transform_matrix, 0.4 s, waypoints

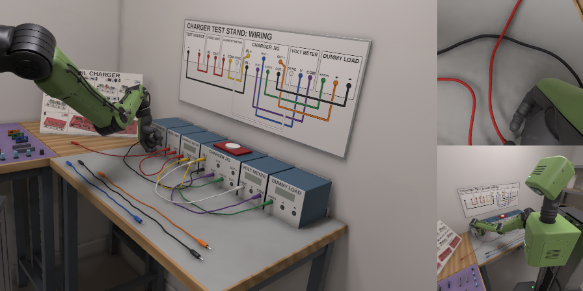R 478 -527 50, -50 -71 -50, 40 32 -86, 6, tips 17 32 106, 18 63 108, 6 43 74, -10 40 66. Base. Camera -924 -373 536, 92 -25 -31, -23 -97 11
matrix: -0.769 0.402 -0.498 0.478 0.628 0.324 -0.708 -0.527 -0.123 -0.857 -0.501 0.050; gripper: 0.006; thumb: 0.017 0.032 0.106; index: 0.018 0.063 0.108; middle: 0.006 0.043 0.074; ring: -0.010 0.040 0.066
base: 0.000 0.000 0.000

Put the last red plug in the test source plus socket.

matrix: -0.505 0.666 -0.549 0.471 0.784 0.088 -0.614 -0.482 -0.361 -0.741 -0.567 0.063; gripper: 0.007; index: 0.018 0.062 0.108; ring: -0.010 0.040 0.067
